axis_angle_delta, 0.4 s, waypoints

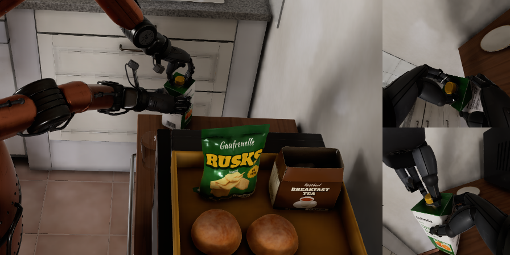R 572 360 1009, 46 78 -42, 85 -52 -2, 59, tips 14 5 105, 19 76 106, 4 76 105, -11 76 102. L 579 367 1060, 7 3 -100, -90 -42 -8, 27, tips 13 -17 105, 20 -57 106, 6 -57 106, -8 -34 55. Camera 463 -847 2019, 10 73 -68, 99 -5 9

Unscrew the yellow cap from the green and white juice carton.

right position: -0.1 -0.1 -0.5; rotation: -0.42 0.91 0.04 0.7; gripper: 4.4; thumb: 0.1 4.5 -1.3; index: -0.2 -2.7 -0.3; middle: -0.1 -1.4 -0.2; ring: 0.0 -0.7 0.0
left position: 0.0 0.1 -0.3; rotation: 0.94 -0.35 0.00 1.4; gripper: 0.5; thumb: 0.3 -3.1 -1.0; index: -0.2 1.6 -0.5; middle: -0.1 1.5 -0.6; ring: 0.0 0.0 -0.2
